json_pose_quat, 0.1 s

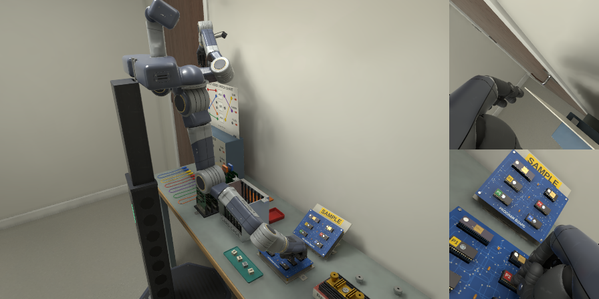R 312 -522 47, 19 1 -98, 98 10 19, 0, tips 21 44 80, 18 45 124, 6 44 74, -10 40 67, -22 39 60. L 390 386 645, 0 0 -100, -25 -97 0, 96, tips 15 12 123, 21 -106 124, 4 -106 125, -13 -107 122, -28 -104 102. Base. Camera -238 -1166 846, 38 84 -39, 90 -43 -5
{"right": {"position": [0.312, -0.522, 0.047], "rotation": [0.066, 0.667, 0.739, 0.069], "gripper": 0.000, "thumb": [0.021, 0.044, 0.080], "index": [0.018, 0.045, 0.124], "middle": [0.006, 0.044, 0.074], "ring": [-0.010, 0.040, 0.067], "little": [-0.022, 0.039, 0.060]}, "left": {"position": [0.390, 0.386, 0.645], "rotation": [0.001, 0.992, -0.126, 0.000], "gripper": 0.096, "thumb": [0.015, 0.012, 0.123], "index": [0.021, -0.106, 0.124], "middle": [0.004, -0.106, 0.125], "ring": [-0.013, -0.107, 0.122], "little": [-0.028, -0.104, 0.102]}, "base": [0.000, 0.000, 0.000]}

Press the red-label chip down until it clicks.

{"right": {"position": [0.309, -0.519, 0.034], "rotation": [0.059, 0.668, 0.739, 0.065], "thumb": [0.022, 0.044, 0.081], "index": [0.017, 0.048, 0.125]}, "left": {"position": [0.391, 0.385, 0.645], "rotation": [-0.001, 0.992, -0.126, -0.001]}}
